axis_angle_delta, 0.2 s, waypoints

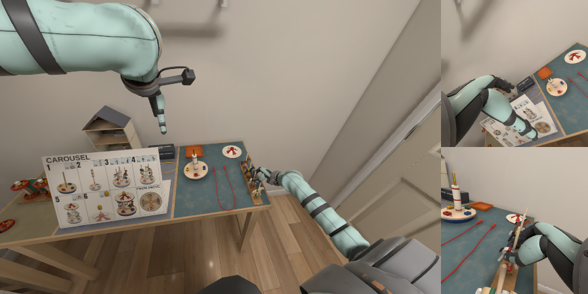R 461 -388 68, 30 51 -81, 93 -34 13, 7, tips 13 29 105, 18 48 105, 3 48 106. L 474 -36 462, 0 0 -100, -100 0 0, 81, tips 13 10 103, 18 -89 104, 3 -90 105. Base. Camera 97 -37 653, 71 -32 -63, -40 -91 2

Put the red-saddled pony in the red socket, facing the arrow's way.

right position: 0.0 0.0 0.3; gripper: 0.0; thumb: 0.0 0.3 -0.1; index: 0.0 -0.1 -0.1; middle: 0.0 -0.1 -0.1
left position: 0.0 0.0 0.0
base: 0.0 0.0 0.0
